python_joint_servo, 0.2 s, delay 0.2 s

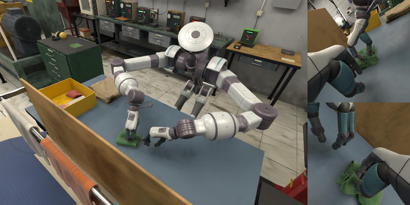R joints 123 37 -87 102 58 -64 50, 826 -16 31, 3 1 -100, 93 37 3, 9, tips 22 46 151, 29 76 154, 6 77 154. L joints 125 52 -90 96 114 -43 -32, 814 130 66, 10 -22 -97, -41 88 -24, 25, tips 21 -36 153, 30 -81 154, 6 -81 155. Torso joints 266. Base. Camera 1312 462 825, -65 -45 -61, -60 80 5
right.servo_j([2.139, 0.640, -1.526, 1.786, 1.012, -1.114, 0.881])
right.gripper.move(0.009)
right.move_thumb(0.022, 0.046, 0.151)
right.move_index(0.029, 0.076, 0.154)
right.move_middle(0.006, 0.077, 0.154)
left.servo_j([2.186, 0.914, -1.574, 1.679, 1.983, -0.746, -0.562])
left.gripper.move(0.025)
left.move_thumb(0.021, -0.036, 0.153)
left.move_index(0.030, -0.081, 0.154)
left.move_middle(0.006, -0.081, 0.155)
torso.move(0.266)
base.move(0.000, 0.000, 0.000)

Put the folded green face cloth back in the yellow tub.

right.servo_j([2.143, 0.641, -1.523, 1.784, 1.023, -1.123, 0.875])
right.gripper.move(0.000)
right.move_thumb(0.024, 0.066, 0.143)
right.move_index(0.029, 0.059, 0.148)
right.move_middle(0.006, 0.068, 0.150)
left.move_thumb(0.021, -0.035, 0.153)
left.move_middle(0.006, -0.081, 0.154)
